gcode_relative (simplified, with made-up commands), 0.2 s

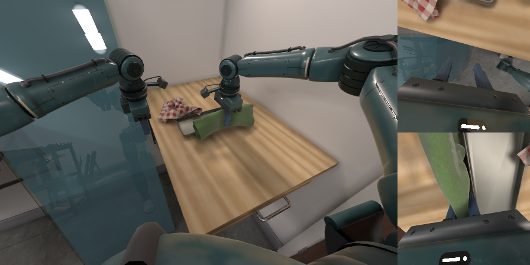R 548 -255 873, 0 -1 -100, 99 15 0, 17. L 554 41 915, 13 2 -99, -98 -14 -13, 49. Base. Head -16 42. Camera 110 -23 1250, 72 -20 -67, -27 -96 0

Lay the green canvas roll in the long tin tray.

T1 G91 G1 X4.9 Y1.3 Z-0.5 A0.0 B0.0 C0.0 S14.5
